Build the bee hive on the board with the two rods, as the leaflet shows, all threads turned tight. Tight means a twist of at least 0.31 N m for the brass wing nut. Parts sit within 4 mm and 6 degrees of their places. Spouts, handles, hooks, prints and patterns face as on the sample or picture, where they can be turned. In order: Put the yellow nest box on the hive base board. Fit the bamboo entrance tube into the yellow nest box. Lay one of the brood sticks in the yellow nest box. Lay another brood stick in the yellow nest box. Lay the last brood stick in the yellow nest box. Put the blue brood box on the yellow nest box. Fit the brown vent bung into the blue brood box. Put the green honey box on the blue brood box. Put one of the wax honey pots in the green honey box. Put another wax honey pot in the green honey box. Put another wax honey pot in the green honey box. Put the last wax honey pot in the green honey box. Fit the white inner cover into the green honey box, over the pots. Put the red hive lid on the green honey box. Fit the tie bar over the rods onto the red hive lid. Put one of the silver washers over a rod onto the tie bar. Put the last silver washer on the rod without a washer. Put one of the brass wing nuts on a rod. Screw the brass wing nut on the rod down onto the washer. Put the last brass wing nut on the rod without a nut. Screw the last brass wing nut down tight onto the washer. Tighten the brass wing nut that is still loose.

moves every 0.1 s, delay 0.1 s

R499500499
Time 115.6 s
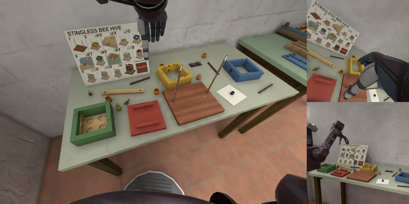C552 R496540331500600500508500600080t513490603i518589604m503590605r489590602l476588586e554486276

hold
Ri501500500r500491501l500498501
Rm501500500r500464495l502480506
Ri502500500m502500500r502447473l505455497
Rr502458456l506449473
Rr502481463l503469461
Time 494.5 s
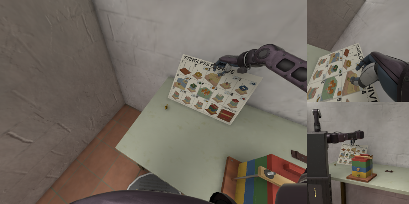C552 R575596367491598515448482584006t513526603i514553604m505537561r492534555l482533549e602550277

R458536494497486497500t499493501e487513515
R458536494497487497500e485514517
R458537494497487497500e482516519
R459536494497487497500
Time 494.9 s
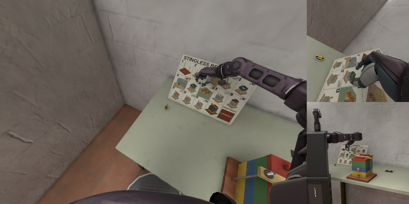C552 R557611365492599509432488572016t513520604i513559606m505537562r492534556l482533550e595555285

R459535494497487497500
R459536494497487497500
R458536494497486497500
R459535494498487497500
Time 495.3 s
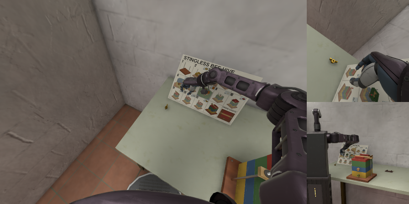C552 R543625362495600504421494560016t512520604i513559606m505537562r492534556l482533550e588562290

R462532495498489497500e470518515
R467528495499491497500e472515513
R474522496499493498500e477512508
R482515497500496499500
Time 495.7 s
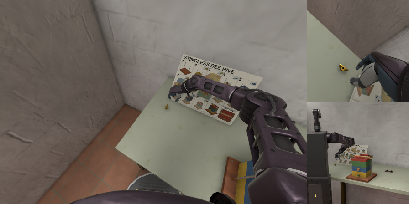C552 R526640360499600500411499545016t512520604i513559606m505537562r492534556l482533550e573571297

R490508498
R496503498
R498500499
hold
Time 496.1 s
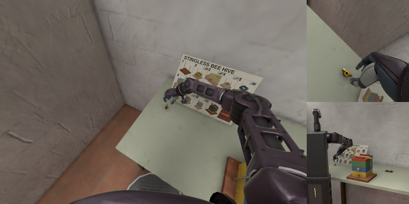C552 R523643360500600500410500543016t512520604i513559606m505537562r492534556l482533550e571573298

hold
hold
R496510497500498500500
R493519495500497499500
R492521495
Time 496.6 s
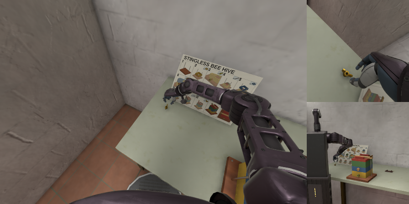C552 R522646359500600500409500541016t512520604i513559606m505537562r492534556l482533550e569576298

R494516497500499500500
R497513498500499500500
R499510498
R499506499
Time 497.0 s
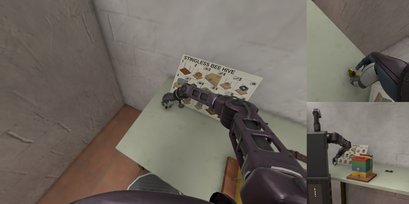C552 R520653358500600499408500540016t512520604i513559606m505537562r492534556l482533550e566579297

hold
hold
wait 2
Rt500505500i499494500
hold
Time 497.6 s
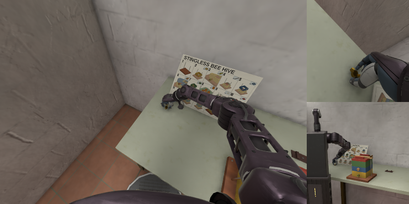C552 R520654358500600499408500540016t512520604i513559606m505537562r492534556l482533550e565580297

Rt500505500i500493499
Rt500504500i501493499
Rt500504500i501494500
Rt500502499i500498499r500500499
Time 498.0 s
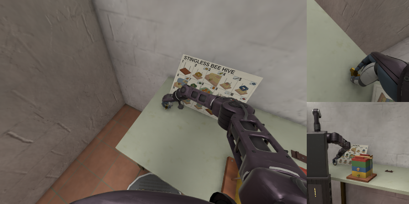C552 R520654358500600499408500540007t513524605i513552605m505537562r492534556l482533550e565580297

Rt501506498i501495498m500500498r500500498l500500498
Rm500500497r500500497
R499495499t501507498i501494498
R499486499m500500497r500500498l501500498
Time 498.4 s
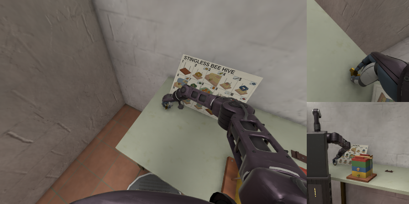C552 R520654358500600499408500540006t513525604i513551605m505537560r492534554l482533549e565580297

R500475499r500500498
R500465500t500505499i500495499m500500497l500500498e517475502
R499458500r500501498l500501499e516471504
R498453499m500500499l500501499e516468503
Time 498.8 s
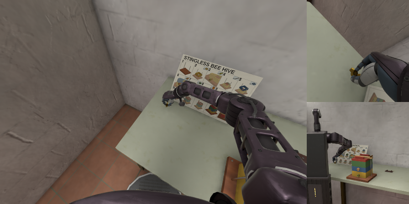C552 R520643358500600500408500540006t513525604i513551605m505537557r492534551l482533547e572571298

R498461498t501505499e512474502
R499480499
hold
hold
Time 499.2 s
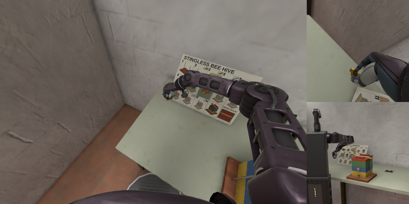C552 R520631358500600500408501540006t513525604i513551605m505537557r492534550l482534546e575564299

hold
hold
B499500499
B493502492
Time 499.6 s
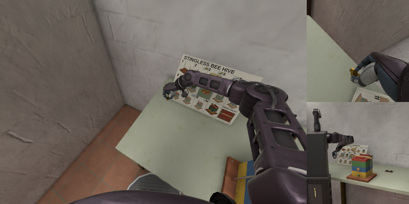C552 R520631358500600499408500540006t513525604i513551605m505537557r492534550l482534546e575564298

B481504478
B467508461
R499496494 B455512448
B446515437
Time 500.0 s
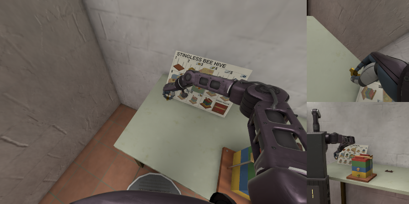C553 R520631357500600499408500540006t513525604i513551605m505537557r492534550l482534546e575563297

B441516431
B439517428
B441516430
B447515437
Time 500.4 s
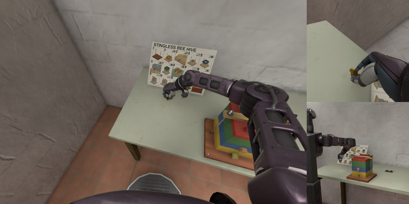C552 R520630358500600500408500540006t513525604i513551605m505537557r492534550l482534546e573564304

B454512445
B465509459
B478505474
B491502489
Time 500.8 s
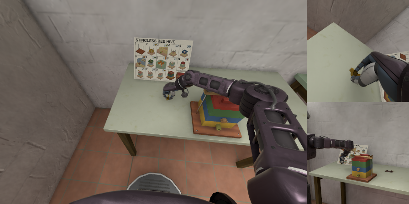C552 R520630359500600500408500540006t513525604i513551605m505537557r492534550l482534546e575564300

hold
hold
hold
hold
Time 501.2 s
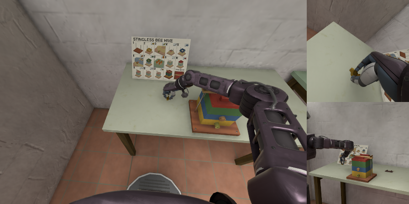C553 R520631358500600499408500540006t513525604i513551605m505537557r492534550l482534546e575564298

R499495497500501500500
R504478497500507500500
R510460496500514500500
R513450494500518500500
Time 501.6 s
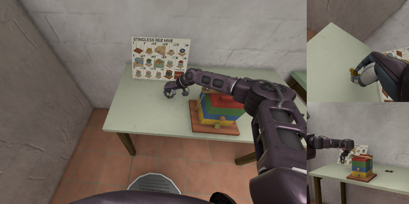C552 R522625358500600499411500546006t513525604i513551605m505537557r492534550l482534546e577561298

R512449492500519500500
R511449493500519500500e516455488
R512449494500519500500e513455486
R513451494500518500500t501506499i501494498e511461485
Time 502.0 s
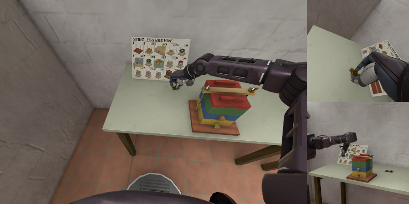C552 R527604356500600500427500568006t513525604i513551605m505537557r492534550l482534546e586543293

R516455493499518500500i501493498
R523463492499518500500m500500499l500500499
R530472491499519500500t501507498i501494498
R538483489500519500500t501506499i501495499
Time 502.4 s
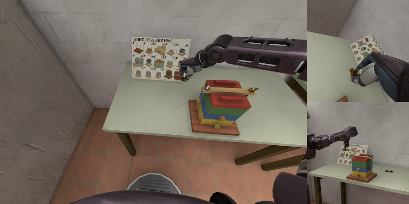C552 R538585352500600500450500587006t513525605i513551605m505537556r492534550l482534545e594528283

R543492488500518499500
R544498488500517499500t500505499e520500474
R542501489500516500500m500500501l500500501e518501475
R533505491499513500500
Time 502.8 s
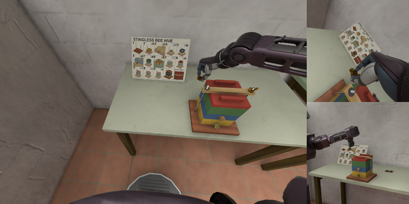C552 R556584348500600500473500596006t513525605i513551606m505537556r492535550l482534545e602528272

R523508493499509499500
R512510496
R504511499500502500500
R500508500
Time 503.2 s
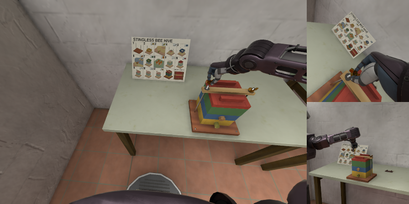C552 R563588346500600499482501598006t513525605i513551606m505537557r492535550l482534546e605530269

hold
R498501499
hold
hold
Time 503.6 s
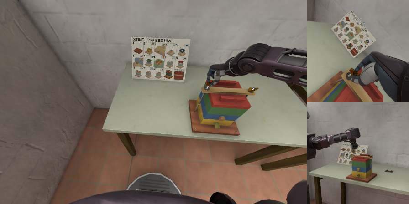C552 R563589346500600499482501598006t513525605i513551606m505537557r492535550l482534546e605531269

hold
hold
hold
R499499500
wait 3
R499501501
R500502502500500501500
R500502502t502505499
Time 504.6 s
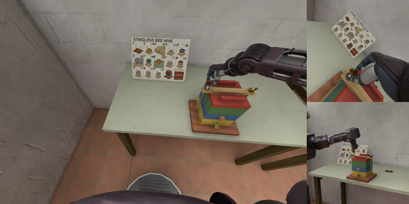C552 R563590347500600499482501598006t513525605i513551606m505537557r492535550l482534546e605531270

R500502501500500501500
R500502500
R500502499
hold
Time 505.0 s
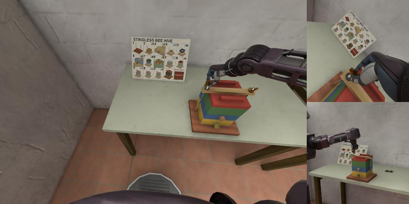C552 R563591348498600499482500598006t514525605i513551606m505537557r492535550l482534546e605532270

R499500500
R498500500
hold
R498501499
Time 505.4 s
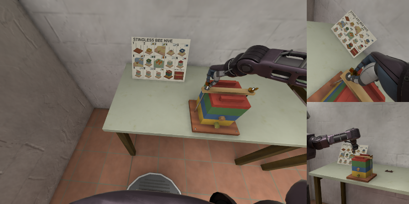C552 R563591348498600499482501598006t514525605i513551606m505537557r492535550l482534546e605532270

R499502499
R499502499
hold
hold
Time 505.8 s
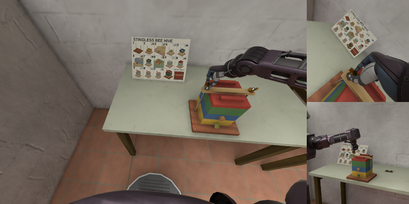C552 R563592348498600499482501598006t514525605i513551606m505537557r492535550l482534546e605532270

Rt499505498i500495498
hold
R499501499
R499504499
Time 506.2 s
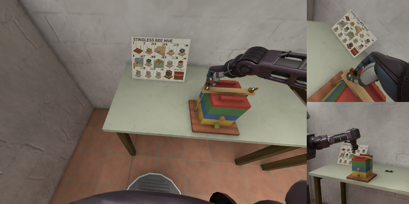C552 R563592348498600499482501598006t513525604i513551605m505537557r492535550l482534546e605532270

R499505499
R499505500
R499505500
R499504499
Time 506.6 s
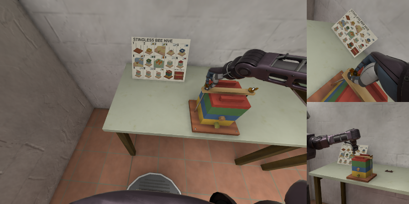C552 R563594348498600499482501598006t512525604i513551605m505537557r492535550l482534546e605533271

R499502499
R499501499t502506499
hold
hold
R498500500
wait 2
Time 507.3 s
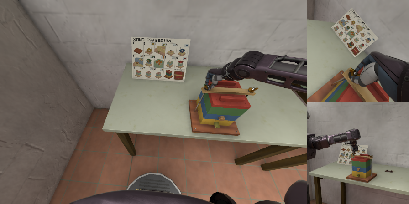C552 R563595348498600499482500598006t513525604i513550605m505537557r492535550l482534546e605534271

Rt500504499i500497499
Rt500501500i500499500
Rt500499500i500501500
Rt501497500i500503500
Rt501495500i500505500
Rt500489500i499513500m500500502r500500502l500500501
Rt499492500m500499503r500499503
Rm500500504l500500502
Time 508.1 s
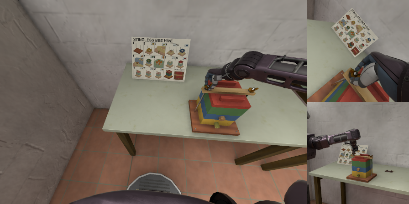C552 R563595348498600499482501598019t513516605i513560605m505537558r492534551l482534546e605534271

Rt500499500m500500503r500499502
Rm500500502r500500502l501499503
hold
R499498499m500500501l500500501
R500497498502500501500r500500501
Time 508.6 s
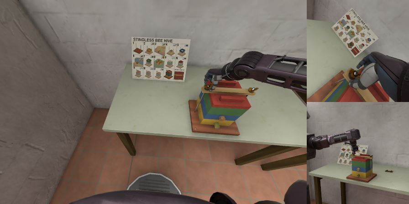C552 R563595348498600499482501598024t513514605i512565605m505536562r492534555l482533550e605534271

R502498494507500501500
R506500488513500501500
R510501486517500502500l500499501
R512502486516500502500
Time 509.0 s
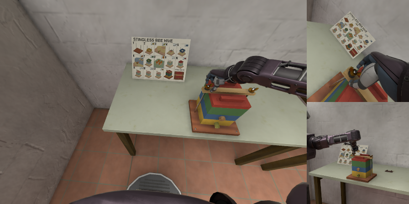C552 R565595346497600509482491598024t513514605i512565605m505537562r492534555l482533550e608536265

R509502485510500501500
R504501484504500500500
R498500484
R492500484i501497500
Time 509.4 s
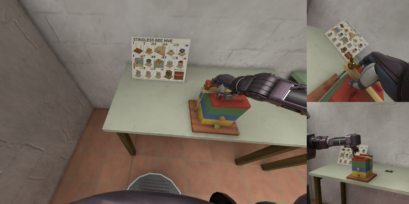C552 R569596340495597524482475595025t513514605i512567605m505537562r492534556l482532551e613542255

R486500488i501496500
R482500494i501495500e498497506
R480500502i501495500e495493515
R481499509i501496500e493495519
